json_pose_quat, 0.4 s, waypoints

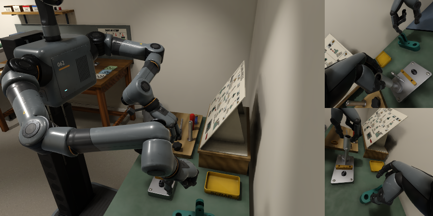R 683 -240 173, -12 5 -99, 50 86 -2, 32, tips 17 13 123, 27 80 125, 6 44 75, -13 40 67. L 562 -36 179, 2 4 -100, -100 1 -2, 24, tips 17 -26 123, 25 -66 124, 6 -67 124, -14 -43 57. Base. Camera 866 -736 742, -36 80 -48, 92 39 -4
{"right": {"position": [0.683, -0.240, 0.173], "rotation": [0.066, -0.261, -0.963, -0.006], "gripper": 0.032, "thumb": [0.017, 0.013, 0.123], "index": [0.027, 0.080, 0.125], "middle": [0.006, 0.044, 0.075], "ring": [-0.013, 0.040, 0.067]}, "left": {"position": [0.562, -0.036, 0.179], "rotation": [0.023, -0.703, 0.710, 0.007], "gripper": 0.024, "thumb": [0.017, -0.026, 0.123], "index": [0.025, -0.066, 0.124], "middle": [0.006, -0.067, 0.124], "ring": [-0.014, -0.043, 0.057]}, "base": [0.000, 0.000, 0.000]}

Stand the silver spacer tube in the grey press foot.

{"right": {"position": [0.683, -0.241, 0.172], "gripper": 0.033, "index": [0.026, 0.080, 0.125]}, "left": {"position": [0.561, -0.036, 0.123], "rotation": [0.023, -0.703, 0.710, 0.006], "gripper": 0.009, "thumb": [0.019, -0.046, 0.118], "index": [0.024, -0.057, 0.121], "middle": [0.006, -0.056, 0.121], "ring": [-0.013, -0.043, 0.057]}}
